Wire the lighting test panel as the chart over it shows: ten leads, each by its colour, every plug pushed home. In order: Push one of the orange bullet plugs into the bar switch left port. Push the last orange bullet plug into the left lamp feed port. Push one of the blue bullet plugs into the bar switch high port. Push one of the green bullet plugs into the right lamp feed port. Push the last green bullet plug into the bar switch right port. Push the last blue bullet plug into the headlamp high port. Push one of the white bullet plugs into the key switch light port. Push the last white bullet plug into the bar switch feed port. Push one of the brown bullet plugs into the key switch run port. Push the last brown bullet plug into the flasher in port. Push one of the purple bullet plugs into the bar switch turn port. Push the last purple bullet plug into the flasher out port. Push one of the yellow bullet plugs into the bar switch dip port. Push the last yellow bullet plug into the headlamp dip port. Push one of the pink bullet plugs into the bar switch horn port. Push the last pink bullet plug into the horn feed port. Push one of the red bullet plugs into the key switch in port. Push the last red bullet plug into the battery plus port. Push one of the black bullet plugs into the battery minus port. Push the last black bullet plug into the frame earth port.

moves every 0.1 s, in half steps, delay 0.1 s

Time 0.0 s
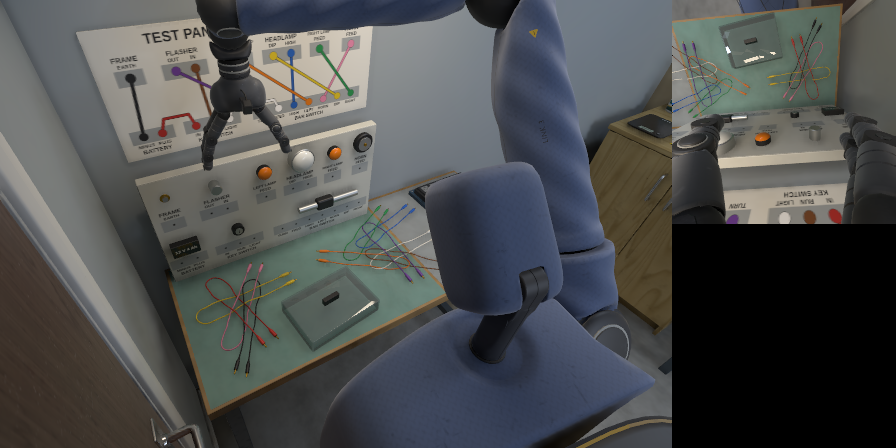C543 R450618441501600500406501465152t500408677i515590678m485590678e561526410

R498498496
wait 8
R500500496t500501500i500499500m500499500
R500508496t500509500i500491500m500491500
R498514498t500512500i500488500m500488500
R498510498t500511499i500489499m500489499
Rt500508499i500490499m500490499
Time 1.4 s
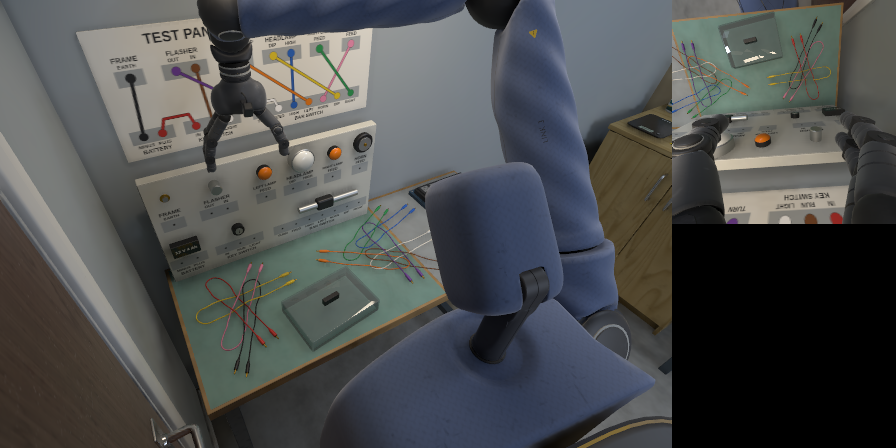C543 R450621441501600500406501466138t500419677i515579679m485579679e561527412

Rt500506500i500489500m500489500
Rt500506500i500488500m500488500
Rt500506500i500488500m500488500
Rt500507500i500488500m500488500
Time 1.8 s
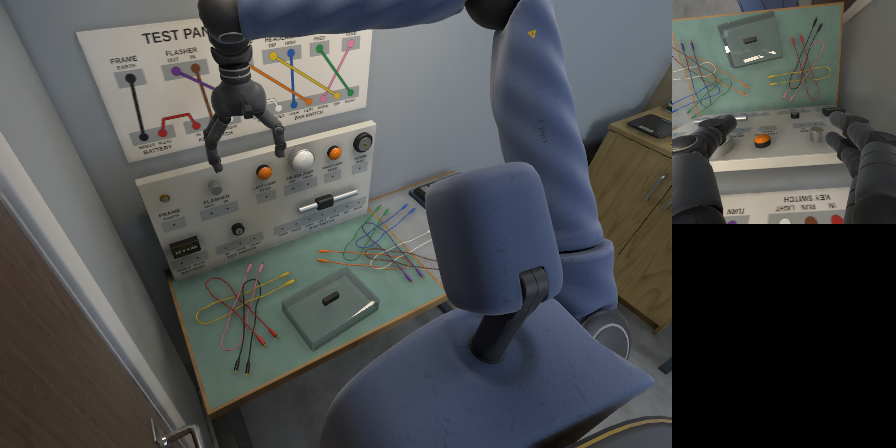C543 R450621441501600500406500465119t500426677i515568678m485568678e561527412

R498500496t500508500i500488500m500488500
R498498494t500509500i500488500m500488500
Rt500509500i500488497m500488497
Rt500509500i500488492m500488492
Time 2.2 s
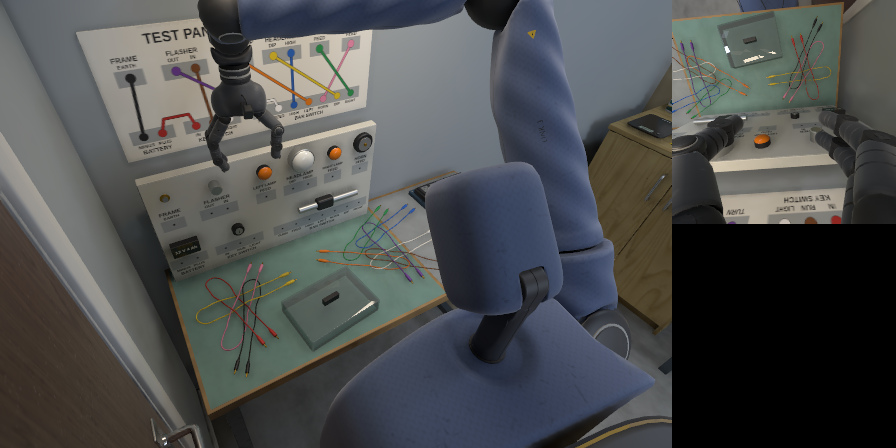C543 R450621441501600500406500465095t500436677i515553678m485553678e561527412

R498498496t500510500i500487486m500487486
Rt500510500i500488486m500488486
Rt500511495i500489490m500489490
R498492496t500512489i500490495m500490495e496496500
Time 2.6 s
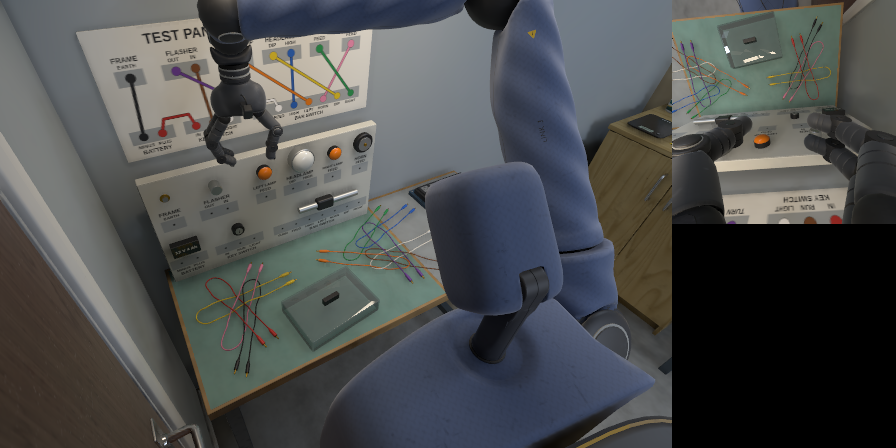C543 R450621441501600500406501465062t500449677i515534663m485534663e561527412

R498484496t500512485i500491499m500491499e496488500
R500474496t500512487i500488500m500488500e496478502
R500466496t500509492i500495500m500495500e496470504
R498458496t500507497i500495500m500495500e496464504
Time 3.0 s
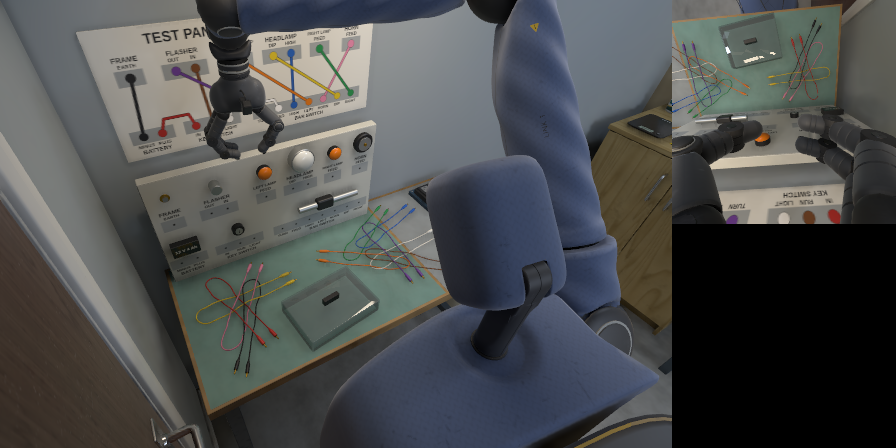C543 R450616441501600500406501465033t500466660i515521660m485521660e561521411

R498452496t500505500i500497500m500497500e494460500
R498446498t500505500e494458496
R498450498t500508500e494460498
R498458496e496462502
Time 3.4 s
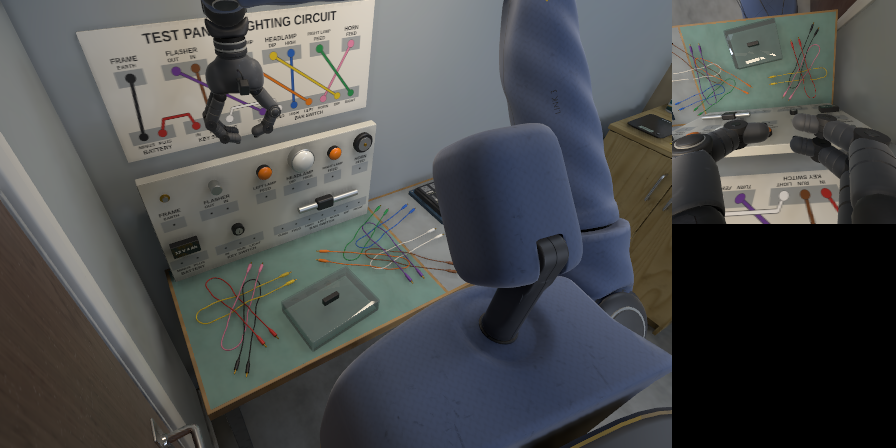C543 R450606441501600500406500465023t500473659i515518660m485518660e560512411

R498458496t500506500e496462502
R500458498t500500499e496462504
R500458496t500502499i500498499m500498499e496462504
R498456496t500504498i500496498m500496498e494462502
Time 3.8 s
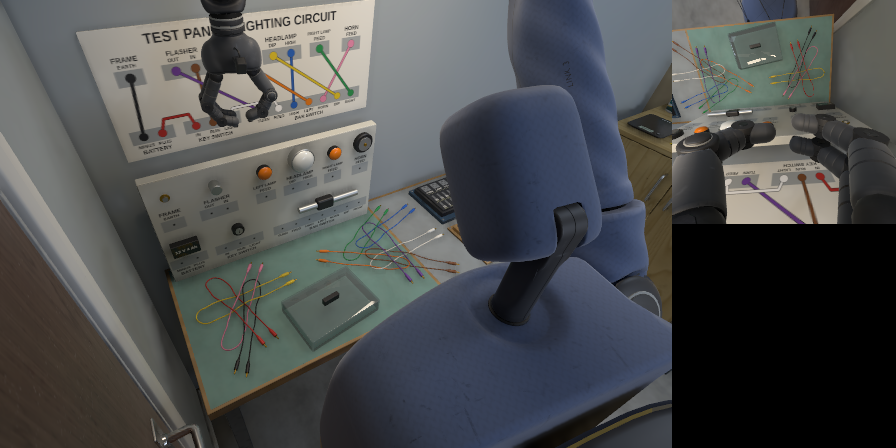C543 R450598441501600500406501465016t500479659i515518660m485518660e561505411

R498454496t500507497i500494497m500494497e494462500
R498458496t500501501i500502501m500502501e494462502
R498458496e496462502
R498458496e496464504
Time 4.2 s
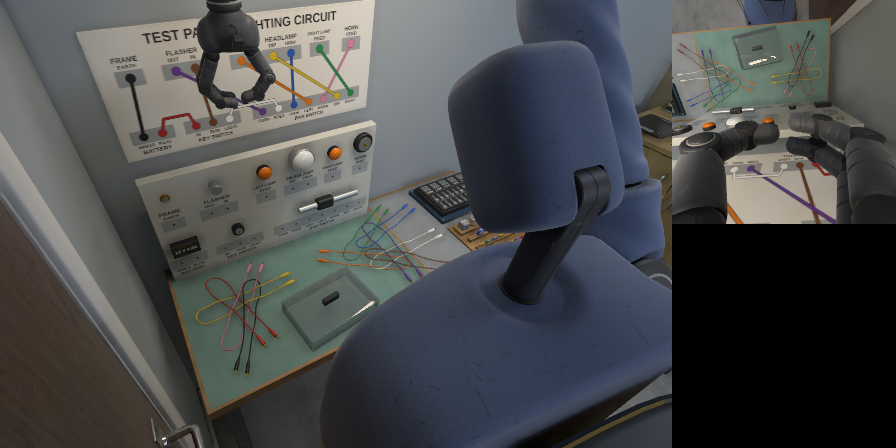C543 R450588441501600500406501465008t500483656i515514658m485514658e561495411

R500458496e496464502
R500460496e494464502
R498458496e494464502
R498460496e494464504
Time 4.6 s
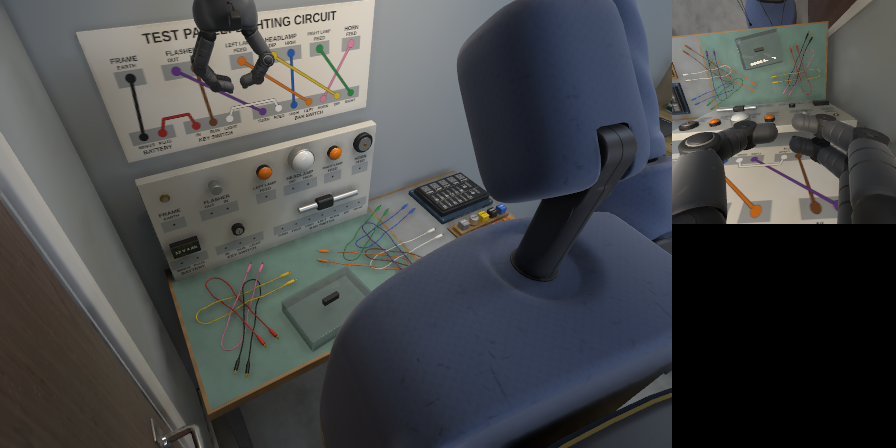C543 R450579441501600500406501465014t500481658i515518660m485518660e561487411

R498460496e494464504
R498458496e494462502
R498456496e494462500
R498460496e496464502
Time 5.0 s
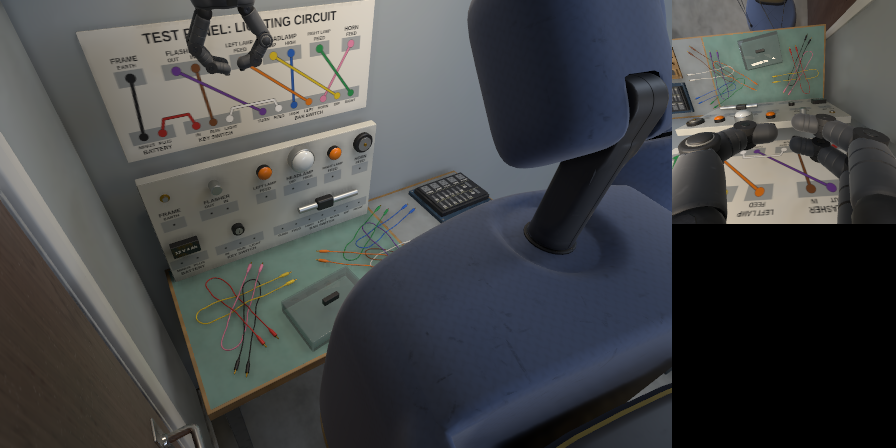C543 R450569441501600500406501465014t500481658i515518660m485518660e561475411

R498460496e496464504
R500458496e494462504
R500456496e496462504
R498462496e496464506
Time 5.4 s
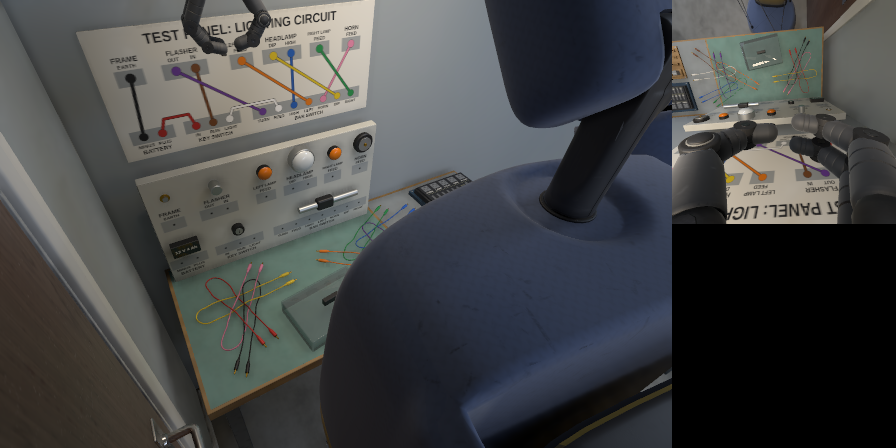C543 R450561441501600500406501466014t500481658i515518660m485518660e561468411

R498472496e494468508
R498482496e494480506
R498490496e494494504
hold
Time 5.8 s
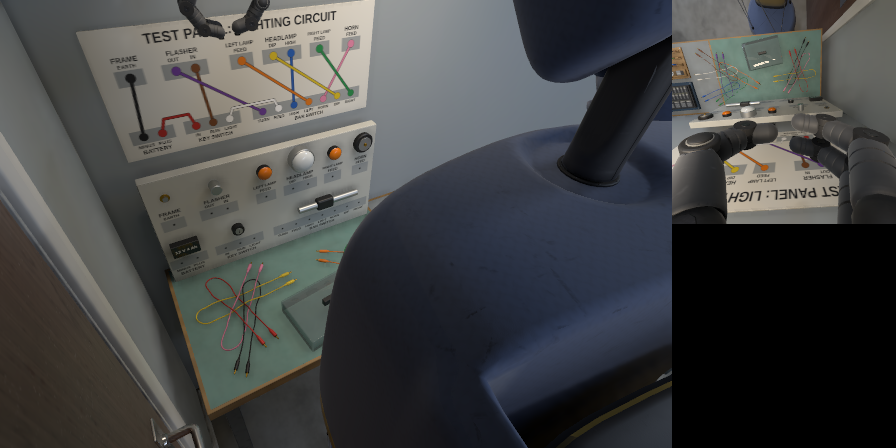C543 R450555441501600500406501465014t500481658i515518660m485518660e561461412

hold
hold
R500496494 B496501505
B485502519
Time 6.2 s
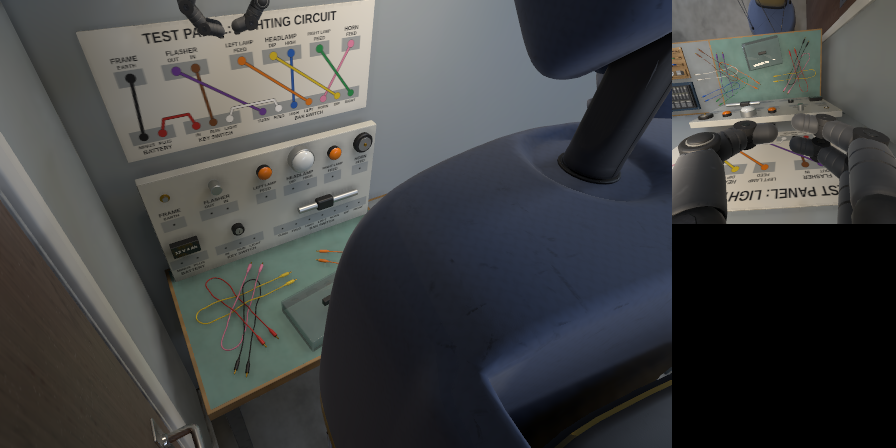C543 R450555440501600500406500465014t500481659i515518660m485518660e560461411

B472503537
B461504551
B454505559
B453505561
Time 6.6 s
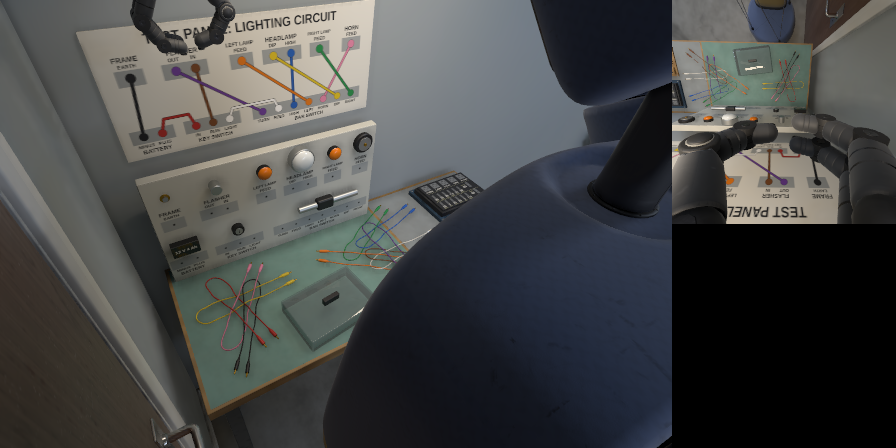C543 R437555413501600499411500454014t500481659i515518660m485518660e552460401

B456505557
B464505547
B475503533
B489501515
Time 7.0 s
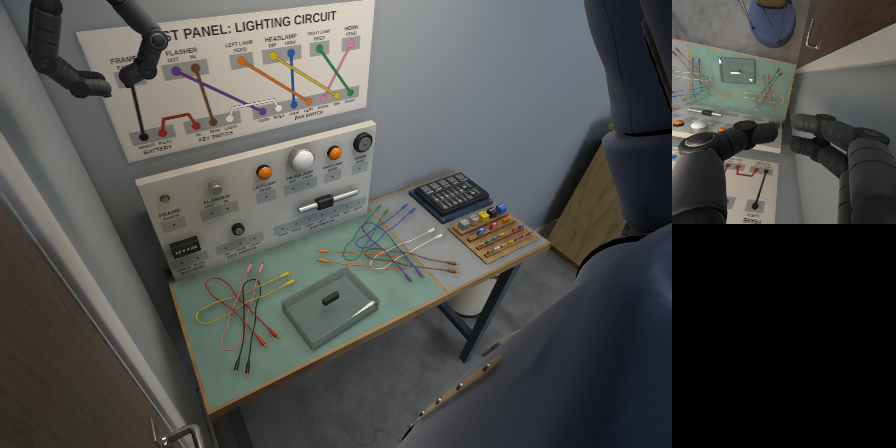C543 R425554375501600501420501440014t500481659i515518660m485518660e539461381

hold
hold
hold
hold
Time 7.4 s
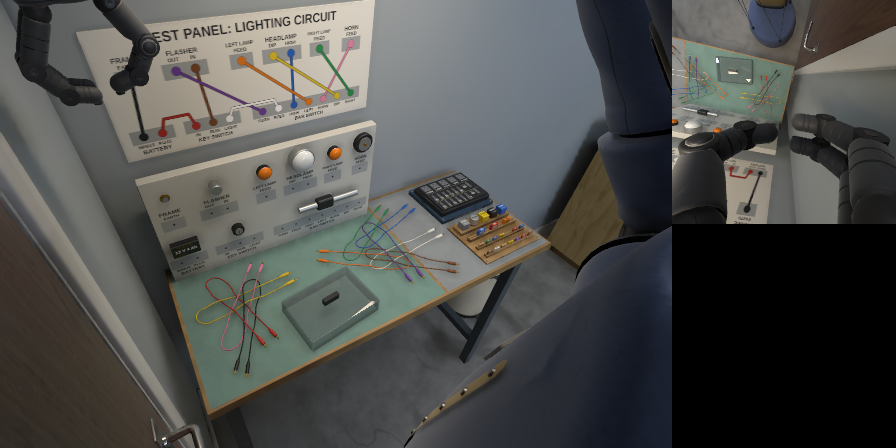C543 R423556375501600500421501439014t500481659i515518660m485518660e537461379

hold
hold
hold
hold
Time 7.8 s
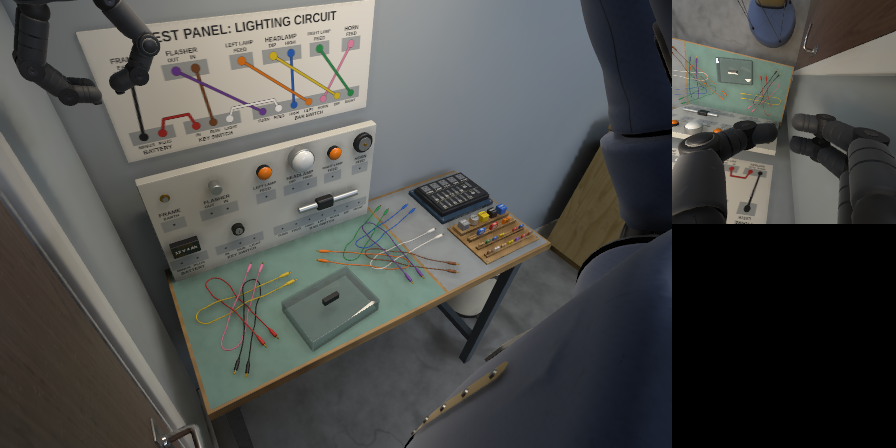C543 R424555373501600500421501439014t500481659i515518660m485518660e538461379

hold
hold
R502498494
R502500498
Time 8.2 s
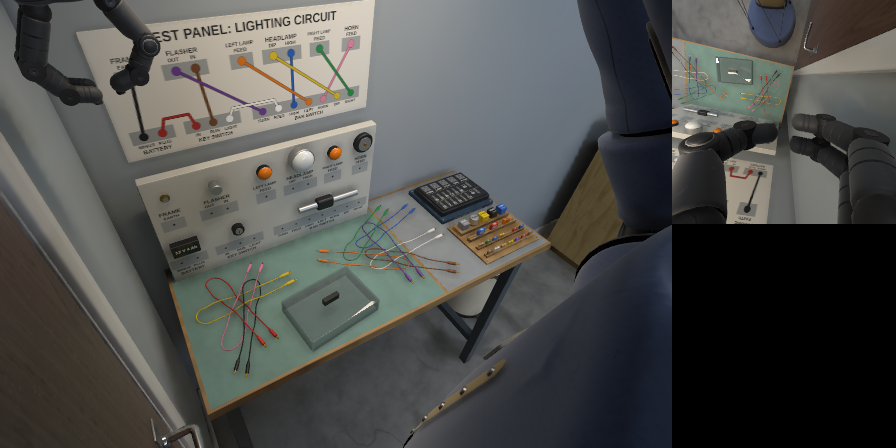C543 R424555374501600500421500439014t500481659i515518660m485518660e538461379

R500504506500498500500
R498510514500496502500
R499516520498494502500e499520530
R501520526498492502500e497524538
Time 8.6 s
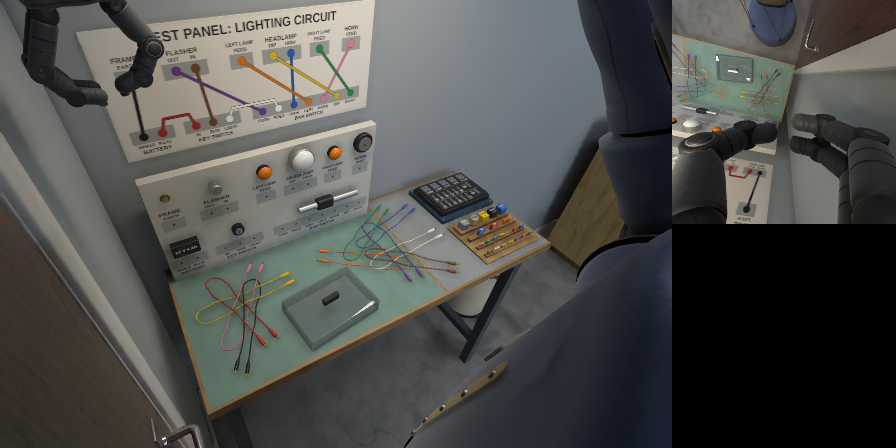C543 R424558377500600499422499437014t500481659i515518660m485518660e539463383

R501524532500492502500e501524540
R503530536500490502500e501528544
R505534540498490504500e503534550
R505538546498488504500e507538556
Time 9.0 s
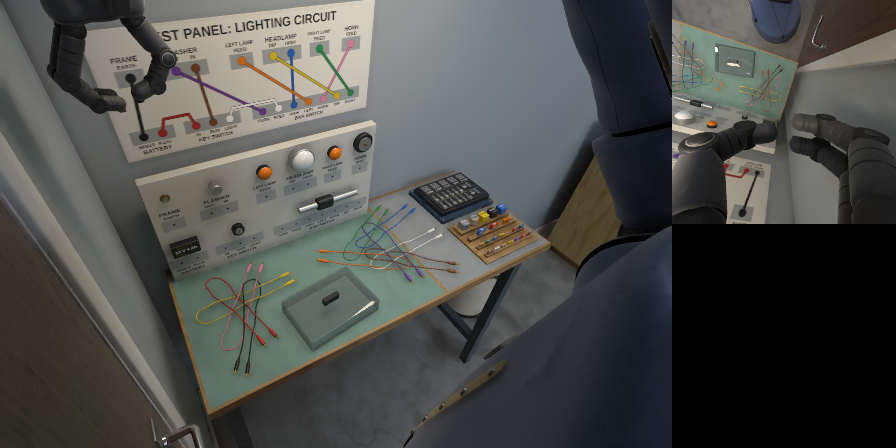C543 R425564385498600498427498432014t500481659i515518660m485518660e539467389

R507544550498488504500e505542558
R507552554498488504500e508546562
R509558556500486504500e510552564
R514562560500484504500e512556568
